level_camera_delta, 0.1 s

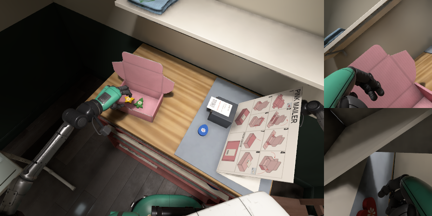R 636 746 448, 22 94 26, -75 -1 66, 52, tips 15 1 124, 15 92 126, 6 43 74, -10 40 66, -21 39 59. L -123 598 379, 31 85 43, -51 53 -68, 36, tips 15 -21 124, 24 -72 125, 6 -73 125, -10 -40 66, -21 -39 60. Base. Camera 1640, 5 87 50, 100 -6 0

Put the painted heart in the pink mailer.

R496502500500502500501t500500501i500500500m500500500r500500500l500500500 L500500500500500500501t500501500i500501500m500500500r500499499l500500500 B500500500
